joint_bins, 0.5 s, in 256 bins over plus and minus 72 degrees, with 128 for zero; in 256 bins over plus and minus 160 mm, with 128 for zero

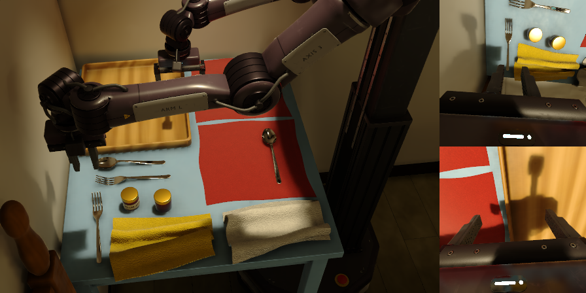R joints -4 5 -5 88 -35 -82 -50, 409 -180 82, 0 0 -100, 100 0 0, 110. L joints 41 1 4 51 -46 -93 -46, 628 200 227, 0 0 -100, -100 -3 0, 29. Torso joints 935. Base. Camera 425 891 1039, -8 -65 -75, -99 12 0

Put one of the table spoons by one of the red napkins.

126 119 137 140 120 114 126 255 128 128 129 129 128 127 128 66 97 128 128 128
